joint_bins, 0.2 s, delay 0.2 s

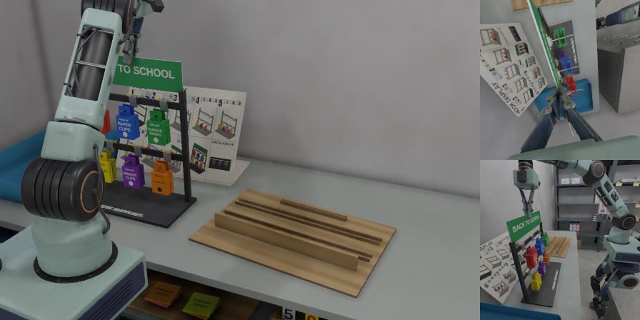R joints -12 38 20 45 0 93 -66, 575 269 428, -1 23 -97, -100 -5 0, 2. Torso joints 428. Base. Camera -540 -628 780, 81 41 -43, 45 -89 -1

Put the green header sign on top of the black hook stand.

129 127 128 134 128 124 127 0 128 128 128 128
